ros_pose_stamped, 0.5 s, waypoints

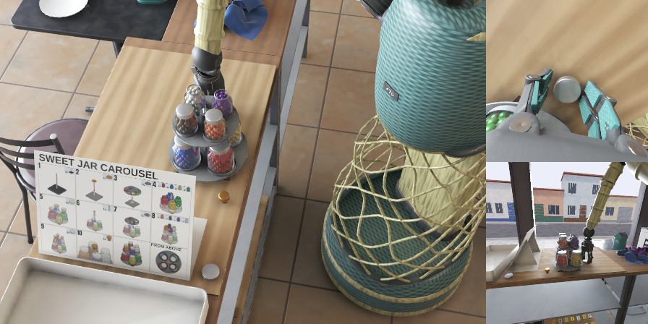R 560 -372 831, 0 0 -100, -98 21 0, 60. Base. Camera 1120 879 2388, -28 -53 -80, -87 50 -3
pose: {position: {x: 0.5602, y: -0.3725, z: 0.8310}, orientation: {x: -0.630, y: 0.776, z: 0.000, w: 0.002}}
gripper: {position: 0.0603}
base: {forward: 0.0000, left: 0.0000, turn_left: 0.000}

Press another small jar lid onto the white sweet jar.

pose: {position: {x: 0.5602, y: -0.3725, z: 0.8310}, orientation: {x: -0.632, y: 0.775, z: 0.000, w: 0.002}}
gripper: {position: 0.0292}
base: {forward: 0.0005, left: 0.0001, turn_left: 0.000}
